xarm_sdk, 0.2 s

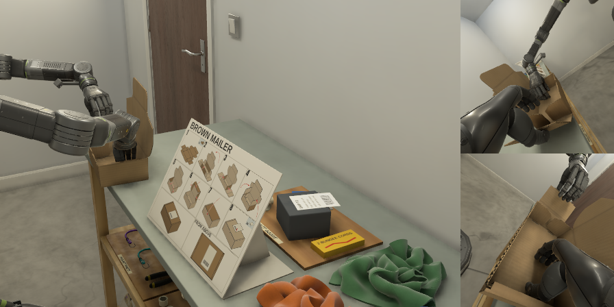R 481 -67 837, 0 0 -100, 20 98 0, 50, tips 16 14 124, 21 80 125, 4 79 125, -12 80 122, -28 82 109. L 477 172 933, 1 -43 -90, -3 90 -43, 52, tips 15 -12 125, 21 -79 125, 4 -79 125, -12 -80 122, -28 -82 109. Base. Camera 50 -1635 1571, 43 81 -39, 88 -47 -1
right.set_servo_cartesian([480.5, -67.1, 837.1, 179.8, 0.1, 168.3])
right.set_gripper_position(444)
right.move_thumb(15.6, 14.2, 124.1)
right.move_index(21.0, 79.6, 124.9)
right.move_middle(3.8, 79.1, 124.8)
right.move_ring(-12.1, 79.5, 121.7)
right.move_little(-27.5, 81.8, 109.1)
left.set_servo_cartesian([476.6, 172.1, 932.9, -154.3, -0.1, -178.4])
left.set_gripper_position(460)
left.move_thumb(15.2, -12.4, 125.1)
left.move_index(20.8, -79.4, 125.4)
left.move_middle(3.9, -79.3, 125.2)
left.move_ring(-12.4, -80.2, 121.6)
left.move_little(-27.8, -82.2, 109.4)
base.move(0.0, 0.0, 0.0)

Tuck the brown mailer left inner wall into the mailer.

right.set_servo_cartesian([478.1, -67.5, 825.7, 178.6, -0.1, 168.6])
right.set_gripper_position(312)
right.move_thumb(13.1, 19.9, 124.6)
right.move_index(21.0, 79.7, 124.9)
right.move_middle(3.8, 79.2, 124.9)
right.move_ring(-12.0, 79.7, 121.8)
right.move_little(-27.7, 81.9, 108.9)
left.set_servo_cartesian([479.0, 130.2, 954.6, -157.5, -0.2, -180.9])
left.set_gripper_position(432)
left.move_thumb(15.1, -15.5, 124.7)
left.move_index(21.0, -79.0, 125.6)
left.move_middle(3.8, -78.9, 125.3)
left.move_ring(-12.4, -80.3, 121.6)
left.move_little(-27.7, -82.6, 109.2)
